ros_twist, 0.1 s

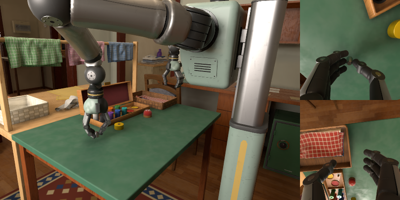R 365 -324 152, -1 0 -100, -100 9 1, 69, tips 0 -44 145, 23 43 146, 0 43 147, -23 43 146. L 408 277 38, 1 -1 -100, -59 -80 0, 14, tips 0 15 144, 23 -13 146, 0 -17 147, -23 -14 146. Base. Camera -148 809 389, 49 -83 -27, -85 -52 4

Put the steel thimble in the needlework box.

right_twist: {linear: {x: 0.000, y: 0.000, z: 0.000}, angular: {x: 0.00, y: 0.00, z: 0.00}}
right_gripper: {position: 0.070}
right_thumb: {thumb_x: 0.000, thumb_y: 0.000, thumb_z: 0.000}
right_index: {index_x: 0.000, index_y: 0.000, index_z: 0.000}
right_middle: {middle_x: 0.000, middle_y: 0.000, middle_z: 0.000}
right_ring: {ring_x: 0.000, ring_y: 0.000, ring_z: 0.000}
left_twist: {linear: {x: 0.005, y: -0.044, z: 0.078}, angular: {x: 0.00, y: 0.00, z: 0.00}}
left_gripper: {position: 0.000}
left_thumb: {thumb_x: 0.000, thumb_y: 0.000, thumb_z: 0.000}
left_index: {index_x: 0.000, index_y: 0.000, index_z: 0.000}
left_middle: {middle_x: 0.000, middle_y: 0.000, middle_z: 0.000}
left_ring: {ring_x: 0.000, ring_y: 0.000, ring_z: 0.000}
cmd_vel: {linear: {x: 0.000, y: 0.000}, angular: {z: 0.00}}
